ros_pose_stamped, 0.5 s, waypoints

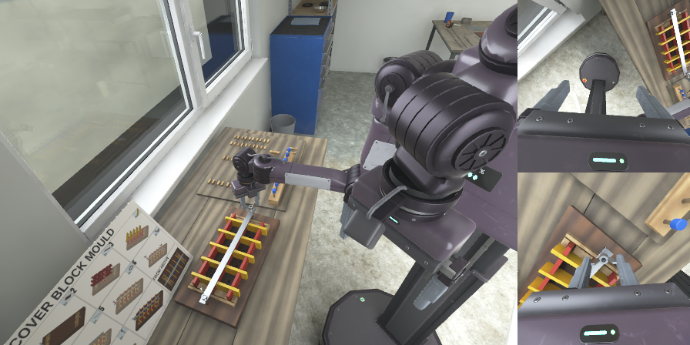R 296 -544 103, 0 0 -100, -98 18 0, 41. L 376 -24 520, 0 0 -100, 0 -100 0, 110. Base. Camera 602 56 854, -38 -64 -66, -84 55 -5
right_pose: {position: {x: 0.2956, y: -0.5439, z: 0.1030}, orientation: {x: -0.641, y: 0.768, z: 0.003, w: 0.001}}
right_gripper: {position: 0.0408}
left_pose: {position: {x: 0.3763, y: -0.0236, z: 0.5200}, orientation: {x: -1.000, y: 0.000, z: 0.001, w: 0.001}}
left_gripper: {position: 0.1100}
base: {forward: 0.0000, left: 0.0000, turn_left: 0.000}

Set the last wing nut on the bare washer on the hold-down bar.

right_pose: {position: {x: 0.2962, y: -0.5406, z: 0.1000}, orientation: {x: -0.641, y: 0.768, z: 0.000, w: 0.002}}
right_gripper: {position: 0.0308}
left_pose: {position: {x: 0.3755, y: -0.0241, z: 0.5202}, orientation: {x: -1.000, y: 0.000, z: 0.001, w: 0.001}}
base: {forward: 0.0001, left: 0.0001, turn_left: 0.000}
